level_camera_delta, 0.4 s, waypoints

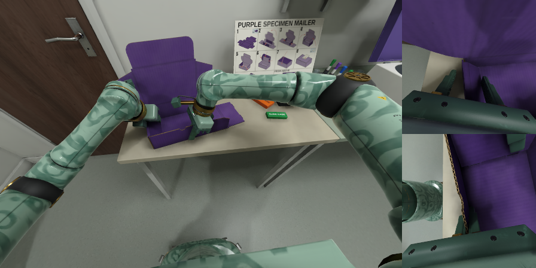R -37 404 307, -32 94 -12, -34 0 94, 3. L -201 383 371, -3 85 53, 100 1 4, 58. Base. Head -7 52. Camera 422, 0 79 62, 100 0 0

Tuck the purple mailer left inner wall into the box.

R500504500500501498497 L500507486498466497503 B500500500
